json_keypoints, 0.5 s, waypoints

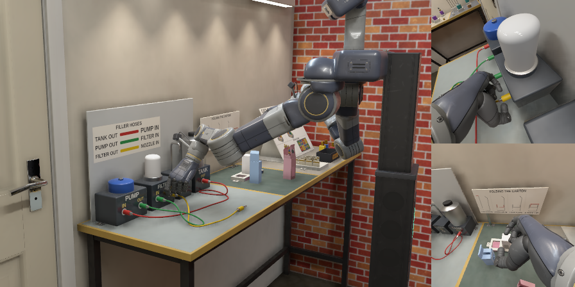R 444 -418 229, 19 62 -76, 96 -29 0, 19, tips 17 23 106, 17 71 108, 6 43 74, -10 40 66, -21 39 60. L 617 83 43, 28 -17 -95, -12 -98 14, 17, tips 15 -25 105, 17 -70 108, 6 -43 67, -10 -42 59, -22 -40 53. Base. Camera -215 1529 534, 41 -89 -18, -91 -42 1
{"right": {"points": [421.4, -492.6, 320.3, 425.4, -412.5, 228.9, 462.3, -423.7, 228.9], "thumb": [16.9, 23.4, 106.2], "index": [17.1, 70.6, 107.7], "middle": [6.4, 43.4, 74.3], "ring": [-9.8, 40.3, 66.1], "little": [-21.5, 38.6, 59.8]}, "left": {"points": [583.3, 102.6, 156.0, 614.7, 64.5, 45.0, 619.1, 100.6, 40.0], "thumb": [15.2, -25.0, 105.3], "index": [17.0, -70.0, 107.8], "middle": [6.4, -43.3, 67.0], "ring": [-10.0, -41.6, 58.6], "little": [-21.8, -40.5, 53.4]}, "base": [0.0, 0.0, 0.000]}

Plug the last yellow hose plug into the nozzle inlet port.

{"right": {"points": [421.0, -492.4, 320.7, 424.9, -412.4, 229.3, 462.1, -423.7, 229.2], "thumb": [17.0, 23.3, 106.7], "index": [16.9, 70.9, 107.8], "middle": [6.5, 43.4, 74.4], "ring": [-9.8, 41.0, 66.0], "little": [-21.3, 38.6, 59.8]}, "left": {"points": [544.5, 108.7, 194.5, 567.8, 65.2, 83.3, 580.3, 102.2, 78.4], "thumb": [16.1, -23.7, 105.8], "index": [17.0, -71.0, 107.8], "middle": [6.4, -43.8, 73.7], "ring": [-10.0, -41.4, 63.9], "little": [-21.6, -39.3, 58.3]}}
